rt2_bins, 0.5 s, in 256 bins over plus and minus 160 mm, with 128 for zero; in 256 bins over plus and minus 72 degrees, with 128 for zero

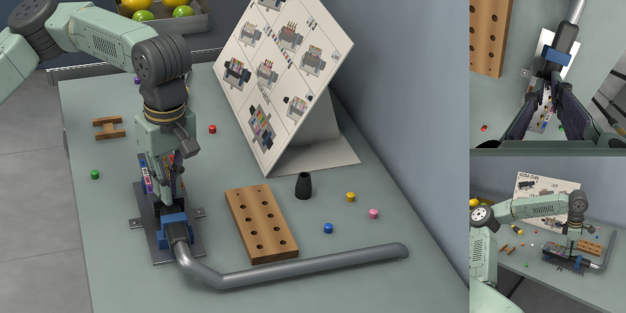R 658 -95 88, 0 1 -100, -94 -35 0, 12. Camera 521 -1103 905, 19 78 -60, 97 -24 0

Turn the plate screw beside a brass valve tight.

0 130 130 128 127 129 197 255
